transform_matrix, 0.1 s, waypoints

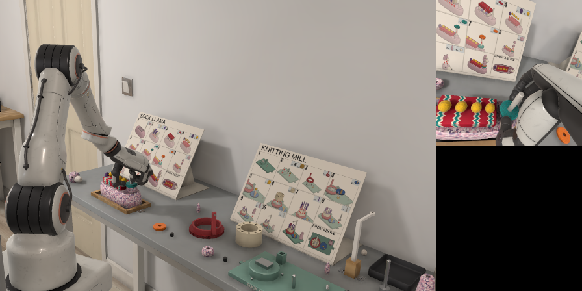R 696 170 903, 18 18 -97, 73 -68 1, 24, tips 24 34 155, 24 96 157, 9 62 96, -14 59 85, -30 58 77. Base. Camera -669 -732 1552, 89 36 -29, 39 -92 3
matrix: 0.662 0.729 0.177 0.696 0.706 -0.685 0.180 0.170 0.252 0.006 -0.968 0.903; gripper: 0.024; thumb: 0.024 0.034 0.155; index: 0.024 0.096 0.157; middle: 0.009 0.062 0.096; ring: -0.014 0.059 0.085; little: -0.030 0.058 0.077
base: 0.000 0.000 0.000

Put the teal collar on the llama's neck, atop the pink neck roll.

matrix: 0.663 0.729 0.171 0.696 0.704 -0.684 0.190 0.170 0.256 -0.006 -0.967 0.903; gripper: 0.029; thumb: 0.024 0.030 0.156; index: 0.024 0.099 0.157; little: -0.030 0.058 0.076
